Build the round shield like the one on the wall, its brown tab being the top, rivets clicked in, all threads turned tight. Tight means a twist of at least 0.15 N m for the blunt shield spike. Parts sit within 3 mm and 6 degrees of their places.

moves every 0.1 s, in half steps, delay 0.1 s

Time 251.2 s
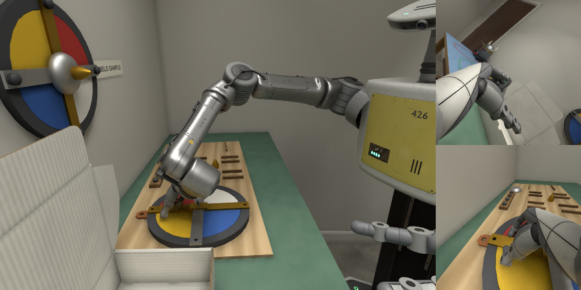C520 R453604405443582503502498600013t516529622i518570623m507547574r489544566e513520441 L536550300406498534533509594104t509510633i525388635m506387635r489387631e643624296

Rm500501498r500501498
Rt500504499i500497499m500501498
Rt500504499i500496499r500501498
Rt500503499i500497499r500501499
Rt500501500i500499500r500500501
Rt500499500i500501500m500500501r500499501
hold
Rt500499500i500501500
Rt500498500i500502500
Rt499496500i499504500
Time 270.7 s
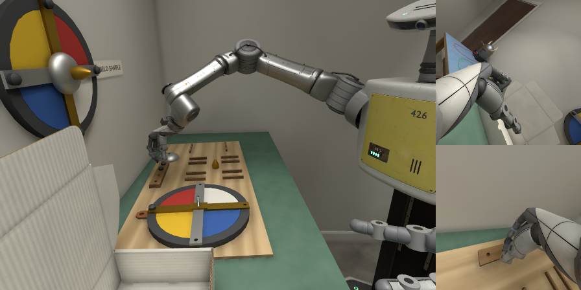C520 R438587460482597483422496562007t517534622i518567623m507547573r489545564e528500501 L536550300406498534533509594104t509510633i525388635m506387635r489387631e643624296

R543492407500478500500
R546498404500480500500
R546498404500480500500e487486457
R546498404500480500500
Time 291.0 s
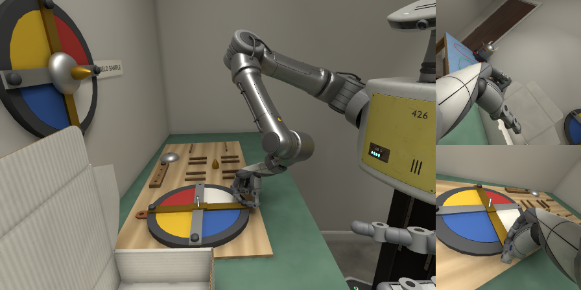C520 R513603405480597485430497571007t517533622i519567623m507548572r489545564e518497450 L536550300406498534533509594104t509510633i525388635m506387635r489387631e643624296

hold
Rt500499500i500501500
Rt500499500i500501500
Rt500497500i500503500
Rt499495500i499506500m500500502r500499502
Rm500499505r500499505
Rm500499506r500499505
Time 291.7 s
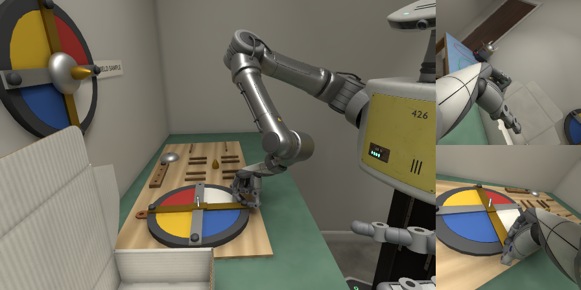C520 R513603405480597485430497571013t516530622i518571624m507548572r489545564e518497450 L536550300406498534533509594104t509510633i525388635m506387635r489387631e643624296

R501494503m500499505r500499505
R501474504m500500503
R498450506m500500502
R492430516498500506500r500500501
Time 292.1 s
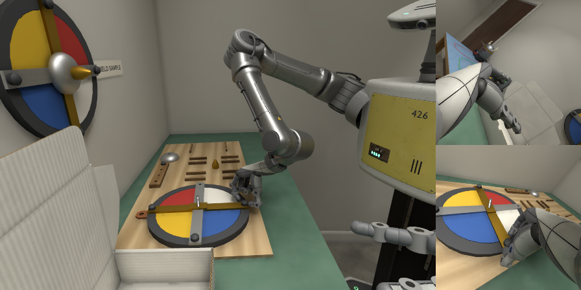C520 R513601405480597486430497571017t516527622i518574624m507547579r489544570e519496451 L536550300406498534533509594104t509510633i525388635m506387635r489387631e643624296

R484422526497500514500
R470424543495502520500e531446556
R459432556497502522500
R448454569502502526500
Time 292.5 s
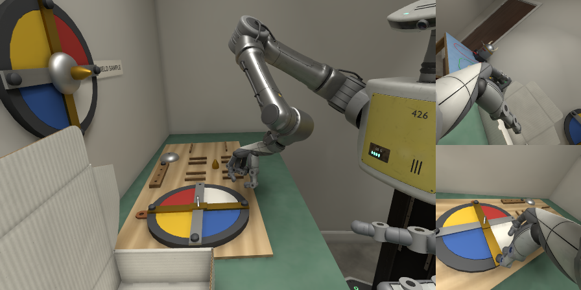C520 R509586410473595484431492572017t516527622i518574624m507547580r489544571e524485460 L536550300406498534533509594104t509510633i525388635m506387635r489387631e643624296

R441478579505504529500
R435494583507504530500
R435500583505504527500
R434502585507504522500e503510546
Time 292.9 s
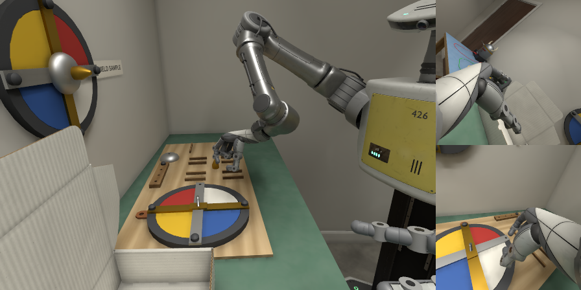C520 R496580425455588486435479573017t516527622i518574624m507547580r489544571e527483473 L536550300406498534533509594104t509510633i525388635m506387635r489387631e643624296

R434500585510504514500
R433498582512504508500e507518564
R432500584513504507500e508530575
R430502586512504502500e511538582
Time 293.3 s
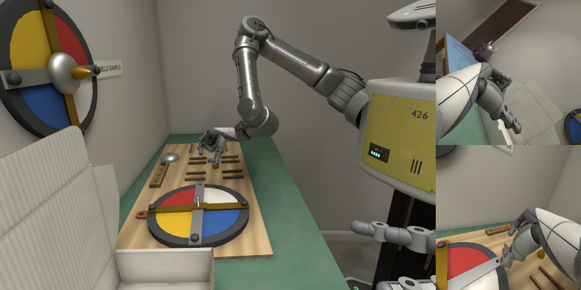C520 R482579442446584492439468572017t516527622i518574624m507547580r489544571e529485485 L536550300406498534533509594104t509510633i525388635m506387635r489387631e643624296

R430500586511504500500e516536580
R430498584510504495500
R430498584509504493500e519526560
R429498583504502489500e524530564
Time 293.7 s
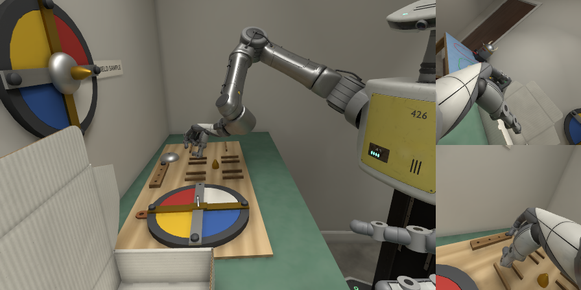C520 R467580460447585500440463571017t516527622i518574624m507547580r489544571e533491501 L536550300406498534533509594104t509510633i525388635m506387635r489387631e643624296

R428498585499500485500
R427498587495498479500
R428498585490498473500e521530548
R432504580485496471500
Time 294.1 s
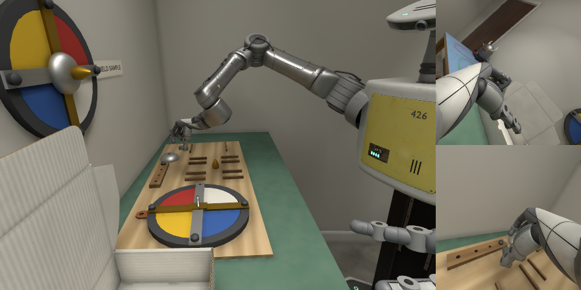C520 R453580477457590501437469571017t516527622i518574624m507547580r489544571e539495513 L536550300406498534533509594104t509510633i525388635m506387635r489387631e643624296

R439512572482496473500
R451524555483496477500
R465532539485496482500
R483522519491496490500
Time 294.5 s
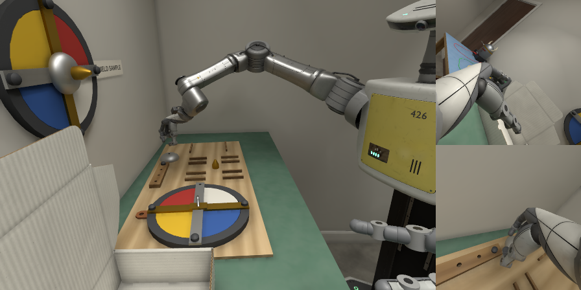C520 R441583491476596490431490572017t516527622i518574624m507547580r489544571e540502519 L536550300406498534533509594104t509510633i525388635m506387635r489387631e643624296

R495508507
hold
hold
hold
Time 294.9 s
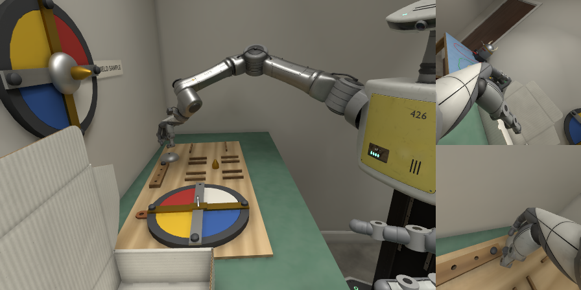C520 R438587494480597485430497571017t516527622i518574624m507547580r489544571e539504519 L536550300406498534533509594104t509510633i525388635m506387635r489387631e643624296

hold
R503498497
R504498495
hold
hold
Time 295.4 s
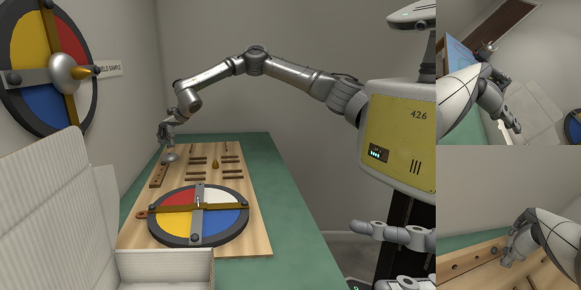C520 R439587494480597485430496571017t516527622i518574624m507547580r489544571e539504519 L536550300406498534533509594104t509510633i525388635m506387635r489387631e643624296

hold
R496518492
R489538488500502500500
R486552485
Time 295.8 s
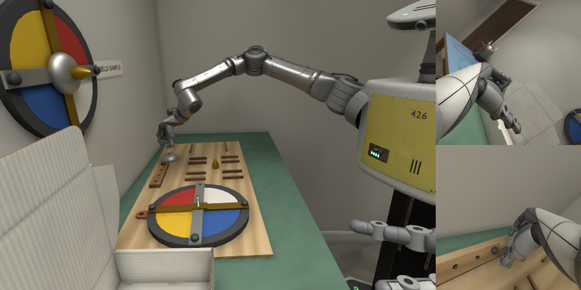C520 R438588493480597485430496571017t516527622i518574624m507547580r489544571e538505518 L536550300406498534533509594104t509510633i525388635m506387635r489387631e643624296

R486554486
R491550488500500500500
R496544492
R501536496
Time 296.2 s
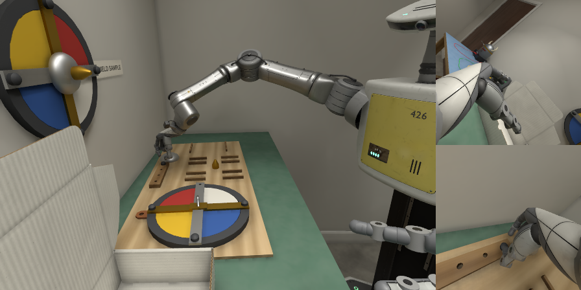C520 R435599490481597486431497572017t516527622i518574624m507547580r489544571e532510514 L536550300406498534533509594104t509510633i525388635m506387635r489387631e643624296

R503530499
R502514501
R502504501
Rt500501501i500498500
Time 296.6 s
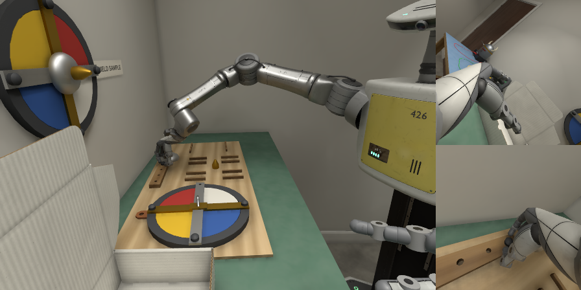C520 R435605490481597485430497572017t516527622i518574624m507547580r489544571e530513512 L536550300406498534533509594104t509510633i525388635m506387635r489387631e643624296

Rt501504501i501495500
Rt501508501i501492500
Rt502511500i501490500
Rt502510500i500495500
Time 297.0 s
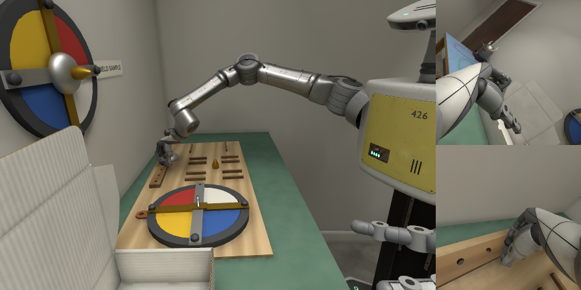C520 R435605490481597485430497572012t516530622i518570624m507547580r489544571e530513512 L536550300406498534533509594104t509510633i525388635m506387635r489387631e643624296

Rt500501500i500499500
Rt500502499i500496498m500500499r500500499
Rt500503499m500500497r500500497
Rt500504499i501495498m500500496
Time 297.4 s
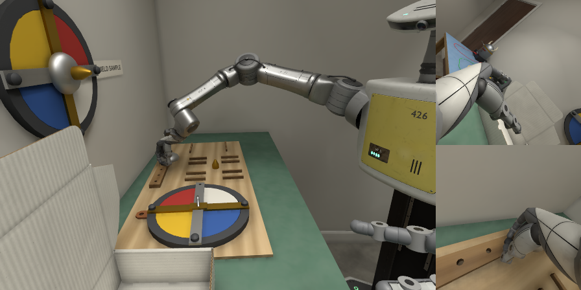C520 R435605490480597485430497572007t517534622i518567624m507547579r489544571e530513512 L536550300406498534533509594104t509510633i525388635m506387635r489387631e643624296

Rr500500497
Rt500504499m500500497r500500497
Rt500504499m500500497r500500497
hold
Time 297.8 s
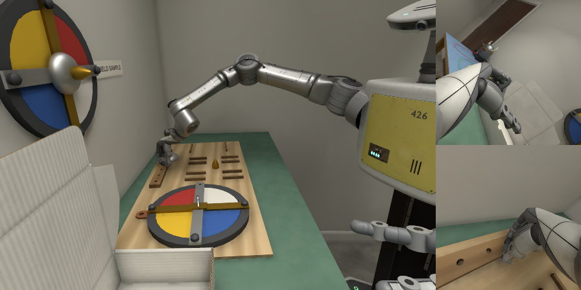C520 R435605490480597485430497572006t517534622i519566624m507547575r489544567e530513512 L536550300406498534533509594104t509510633i525388635m506387635r489387631e643624296

R502498501t500504499m500501498r500501498
R502490501
R502482501
R503474499e501486496
R504470499
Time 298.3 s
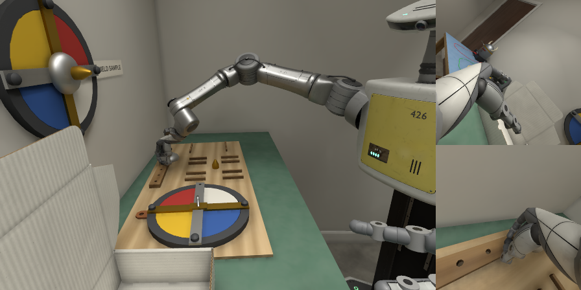C520 R435604490481597485431497572007t517534622i519566624m507548572r489545564e530512512 L536550300406498534533509594104t509510633i525388635m506387635r489387631e643624296

R503460499
R506454496
R524454474
R545464450
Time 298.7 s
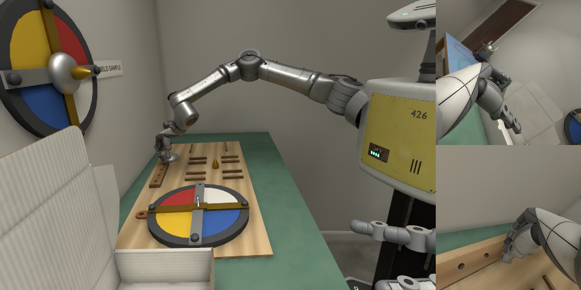C520 R435597490480597485431497572007t517534622i519566624m507548572r489545564e532508513 L536550300406498534533509594104t509510633i525388635m506387635r489387631e643624296

R561478430
R569490418
R573498413e493476476
R573498413
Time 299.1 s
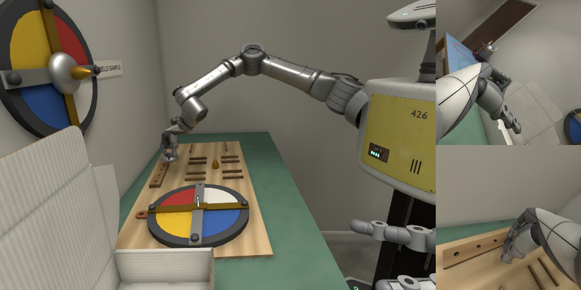C520 R446592477480597485431496572007t517534622i519566624m507548572r489545564e535503513 L536550300406498534533509594104t509510633i525388635m506387635r489387631e643624296

R575498414
R575500414
R574500416
R574500416e477484450
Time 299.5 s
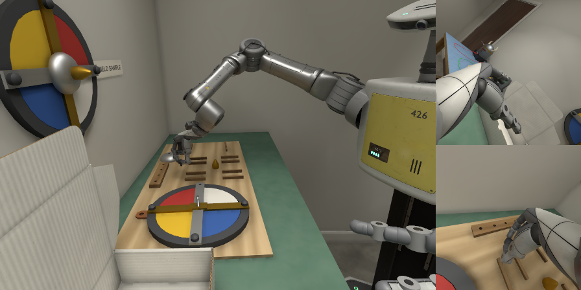C520 R460592459480597485431496572007t517534622i519566624m507548572r489545564e533499508 L536550300406498534533509594104t509510633i525388635m506387635r489387631e643624296

R571502419e476484443
R565506423
R546522446
R527536471
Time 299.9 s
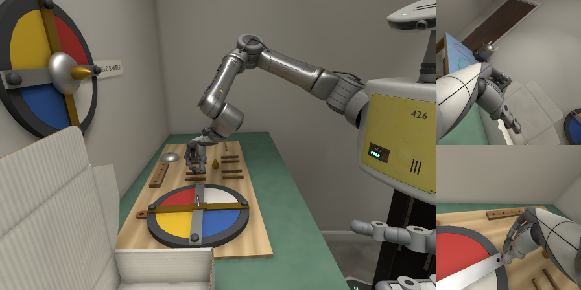C520 R475593443480597486431496572007t517534622i519566624m507548572r489545564e528496498 L536550300406498533533509594104t509510633i525388635m506387635r489387631e643624296

R512530489
hold
hold
hold
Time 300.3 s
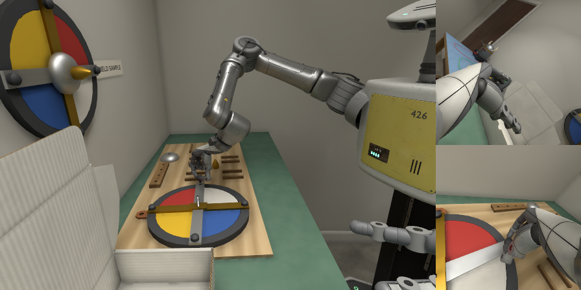C520 R478598439481597486431497572007t517534622i519566624m507548572r489545564e525498493 L536550300406498534533509594104t509510633i525388635m506387635r489387631e643624296

hold
hold
R501498503
hold
R501498503
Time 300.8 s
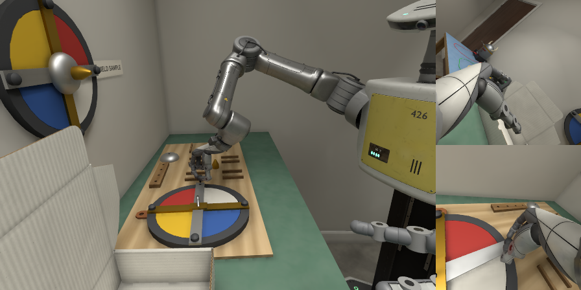C520 R478598439481597486431497572007t517534622i519566624m507548572r489545564e525498493 L536550300406498534533509594104t509510633i525388635m506387635r489387631e643624296

hold
hold
R501504503
R499510502499498502500
R499510502
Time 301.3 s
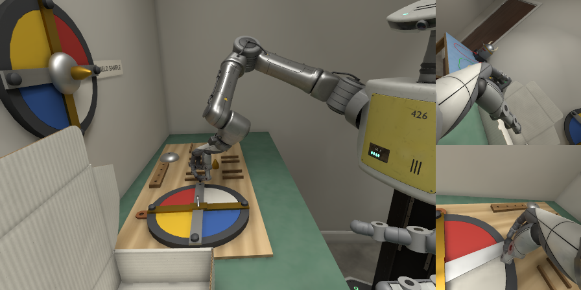C520 R478598439481597486431497572007t517534622i519566624m507548572r489545564e525498494 L536550300406498534533509594104t509510633i525388635m506387635r489387631e643624296

R500508500
R502506501
R502504501
R502502501
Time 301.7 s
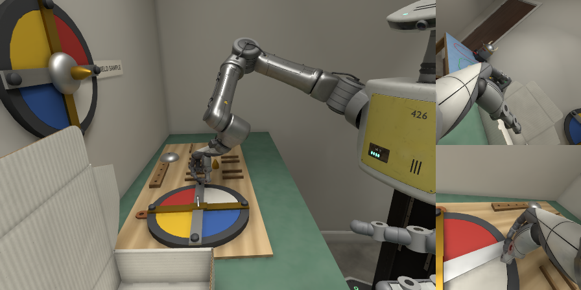C520 R477600439480597485430497571007t517534622i519566624m507548572r489545564e524500493 L536550300406498534533509594104t509510633i525388635m506387635r489387631e643624296

hold
hold
hold
R504498501
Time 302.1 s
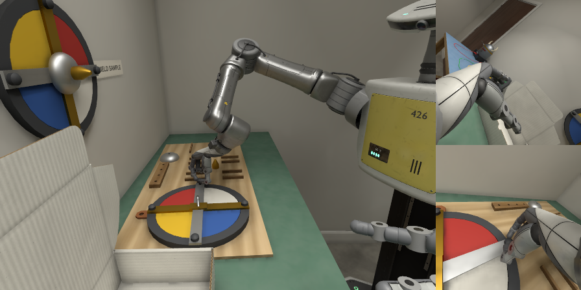C520 R477601439480597485430497571007t517534622i519566624m507548572r489545564e524500493 L536550300406498534533509594104t509510633i525388635m506387635r489387631e643624296

R504500501
R504502501
R504504501
R502506501
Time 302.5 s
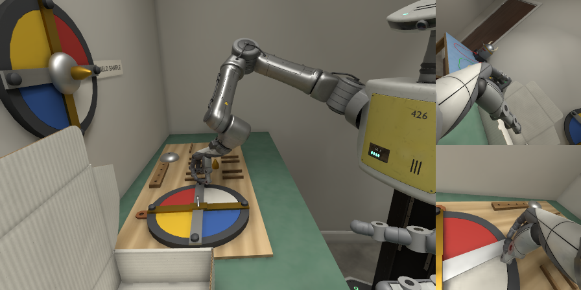C520 R478601439480597485430497571007t517534622i519566624m507548572r489545564e524500493 L536550300406498534533509594104t509510633i525388635m506387635r489387631e643624296

R502506501
hold
hold
hold
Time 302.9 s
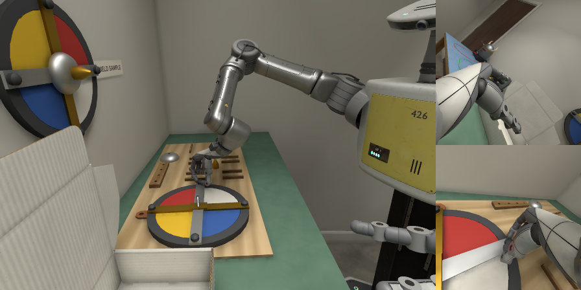C520 R478603439480597485430497571007t517534622i519566624m507548572r489545564e524501493 L536550300406498534533509594104t509510633i525388635m506387635r489387631e643624296

Rt500503499i500497499m500500499
Rt500501500i500499500m500500499
Rt500499500i500501500m500500501
Rm500500501
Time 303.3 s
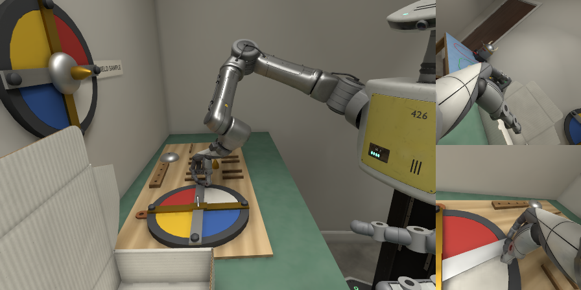C520 R478603439480597485430497571007t517533622i518566624m507548572r489545564e524501493 L536550300406498534533509594104t509510633i525388635m506387635r489387631e643624296

Rt500499500i500501500
Rt500499500i500501500
Rt500497500i500503500
Rt499494500i499507500m500500502r500499502
